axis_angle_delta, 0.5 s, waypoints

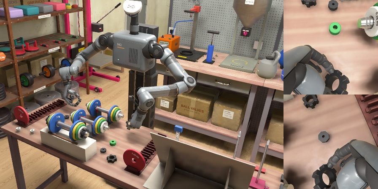R 439 -211 77, -24 76 -61, 62 -36 -70, 24, tips 16 17 123, 26 70 125, 6 45 64, -14 42 57. L 465 250 75, -46 -56 -69, -74 -19 64, 24, tips 17 -17 123, 26 -70 125, 6 -45 63, -13 -42 57. Base. Camera 1702 997 972, -79 -44 -43, -50 86 5

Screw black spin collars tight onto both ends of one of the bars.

right position: -0.3 1.8 0.4; rotation: 0.75 0.47 -0.46 21.0; gripper: 0.8; thumb: 0.1 0.7 -0.1; index: -0.1 -0.8 -0.2; middle: 0.0 0.0 0.0; ring: 0.0 0.0 0.0
left position: -1.1 -0.9 0.4; rotation: -0.36 0.66 0.66 21.4; gripper: 0.9; thumb: 0.1 -0.9 -0.1; index: -0.1 0.9 -0.2; middle: 0.0 0.0 0.0; ring: 0.0 0.1 0.1
base: 0.0 0.0 0.0
